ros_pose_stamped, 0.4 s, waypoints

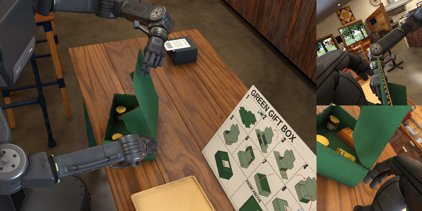R 523 -201 886, 4 16 -99, 29 94 16, 38, tips 13 14 104, 20 64 106, 5 64 105, -8 34 56, -18 33 50. L 508 -4 1068, -27 -50 -82, -16 87 -47, 47, tips 11 -10 104, 20 -69 105, 5 -70 105, -8 -34 56, -18 -33 50. Base. Camera 604 -988 1759, -4 76 -64, 100 7 3
right_pose: {position: {x: 0.5226, y: -0.2012, z: 0.8862}, orientation: {x: 0.147, y: 0.986, z: 0.081, w: 0.009}}
right_gripper: {position: 0.0376}
right_thumb: {thumb_x: 0.0127, thumb_y: 0.0141, thumb_z: 0.1044}
right_index: {index_x: 0.0203, index_y: 0.0643, index_z: 0.1056}
right_middle: {middle_x: 0.0051, middle_y: 0.0642, middle_z: 0.1048}
right_ring: {ring_x: -0.0083, ring_y: 0.0339, ring_z: 0.0556}
right_little: {little_x: -0.0182, little_y: 0.0330, little_z: 0.0504}
left_pose: {position: {x: 0.5076, y: -0.0045, z: 1.0676}, orientation: {x: 0.044, y: -0.953, z: 0.255, w: 0.156}}
left_gripper: {position: 0.0472}
left_thumb: {thumb_x: 0.0107, thumb_y: -0.0097, thumb_z: 0.1044}
left_index: {index_x: 0.0199, index_y: -0.0693, index_z: 0.1053}
left_middle: {middle_x: 0.0054, middle_y: -0.0697, middle_z: 0.1051}
left_ring: {ring_x: -0.0085, ring_y: -0.0337, ring_z: 0.0558}
left_little: {little_x: -0.0176, little_y: -0.0326, little_z: 0.0502}
base: {forward: 0.0000, left: 0.0000, turn_left: 0.000}

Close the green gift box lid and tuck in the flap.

right_pose: {position: {x: 0.5796, y: -0.1285, z: 0.8622}, orientation: {x: 0.026, y: 1.000, z: 0.001, w: 0.000}}
right_gripper: {position: 0.0261}
right_thumb: {thumb_x: 0.0128, thumb_y: 0.0204, thumb_z: 0.1039}
right_index: {index_x: 0.0198, index_y: 0.0582, index_z: 0.1051}
right_middle: {middle_x: 0.0051, middle_y: 0.0590, middle_z: 0.1048}
right_ring: {ring_x: -0.0084, ring_y: 0.0337, ring_z: 0.0559}
right_little: {little_x: -0.0177, little_y: 0.0330, little_z: 0.0508}
left_pose: {position: {x: 0.4260, y: -0.0028, z: 1.0361}, orientation: {x: 0.020, y: -0.981, z: 0.136, w: 0.135}}
left_gripper: {position: 0.0502}
left_thumb: {thumb_x: 0.0133, thumb_y: -0.0068, thumb_z: 0.1044}
left_index: {index_x: 0.0199, index_y: -0.0695, index_z: 0.1054}
left_middle: {middle_x: 0.0054, middle_y: -0.0698, middle_z: 0.1048}
left_ring: {ring_x: -0.0083, ring_y: -0.0338, ring_z: 0.0555}
left_little: {little_x: -0.0172, little_y: -0.0326, little_z: 0.0500}
base: {forward: 0.0000, left: -0.0002, turn_left: -0.001}
